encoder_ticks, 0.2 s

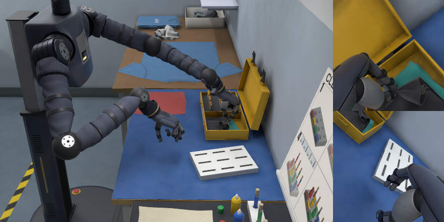R joints 20 45 -35 123 28 -76 38, 477 -198 112, 0 1 -100, 98 19 1, 47, tips 15 16 125, 24 78 126, 7 78 126, -10 40 66, -21 39 60. L joints 67 6 -81 42 41 -51 52, 733 70 59, -1 0 -100, -100 -5 1, 0, tips 13 -34 124, 23 -45 124, 6 -47 126, -10 -43 56, -22 -42 51. Torso joints 735. Base. Camera 583 -1496 946, -8 87 -48, 100 8 -1
2273,2566,1648,3449,2367,1188,2480,47,15,16,125,24,78,126,7,78,126,-10,40,66,-21,39,60,2812,2120,1128,2526,2517,1463,2640,0,13,-34,124,23,-45,124,6,-47,126,-10,-43,56,-22,-42,51,735,0,0,2048

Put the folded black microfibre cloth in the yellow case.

2273,2566,1648,3449,2368,1188,2480,47,15,16,125,24,78,125,7,78,126,-10,40,66,-21,39,60,2804,2087,1132,2450,2523,1503,2611,0,19,-65,110,18,-32,118,4,-32,117,-10,-42,56,-21,-42,51,735,0,0,2048
